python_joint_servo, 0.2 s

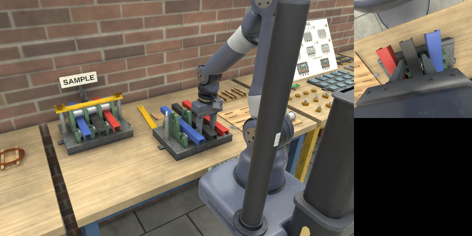R joints -6 12 124 0 44 6, 320 28 92, 0 0 -100, 0 100 0, 48. Torso joints 484. Base. Camera -374 558 633, 75 -44 -50, -50 -86 0
arm.servo_j([-0.108, 0.209, 2.156, -0.003, 0.774, 0.113])
arm.gripper.move(0.048)
torso.move(0.484)
base.move(0.000, 0.000, 0.000)

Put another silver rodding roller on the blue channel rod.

arm.servo_j([-0.102, 0.158, 2.134, -0.003, 0.846, 0.106])
